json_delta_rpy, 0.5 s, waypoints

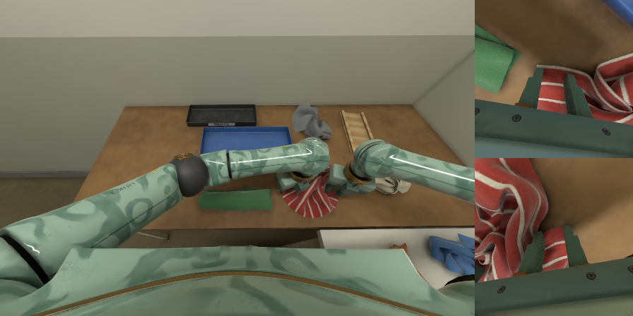R 334 -332 21, -2 -1 -100, -35 -94 1, 28. L 344 -174 20, -1 1 -100, 34 -94 -1, 31. Base. Head 0 58. Camera 140 0 546, 53 0 -85, 0 -100 0

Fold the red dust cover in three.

{"right": {"position": {"x": -0.4, "y": 0.0, "z": -8.6}}, "left": {"position": {"x": 0.2, "y": -0.7, "z": -8.5}, "rotation": {"roll": 0.0, "pitch": -0.1, "yaw": 0.1}}, "base": {"forward": -0.1, "left": -0.1, "turn_left": 0.0}, "head": {"pan": 0.1, "tilt": 0.0}}
